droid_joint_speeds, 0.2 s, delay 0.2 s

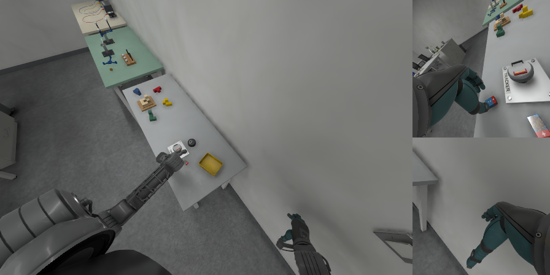R joints -12 48 -24 120 11 -57 46, 413 -268 122, -1 0 -100, 100 0 -1, 96, tips 15 -12 123, 21 106 124, 4 106 125, -13 107 122. L joints -20 12 2 108 -28 -94 97, 317 423 61, 0 5 -100, 10 -99 -5, 34, tips 15 -22 124, 24 -71 125, 7 -72 126, -10 -40 66. Torso joints 506. Base. Head 37 59. Camera 214 41 875, 41 31 -86, 60 -80 0

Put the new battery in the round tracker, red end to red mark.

[0.00, 0.00, 0.00, -0.01, 0.00, 0.00, 0.00, 0.00, 0.000, 0.000, 0.000, 0.000, 0.000, 0.000, 0.000, 0.000, 0.000, 0.000, 0.000, 0.000, 0.02, 0.02, -0.04, -0.15, 0.02, 0.10, 0.10, 0.65, 0.000, 0.000, 0.000, 0.000, 0.000, 0.000, 0.000, 0.000, 0.000, 0.000, 0.000, 0.000, 0.002, 0.000, 0.000, 0.00, 0.00, 0.00]
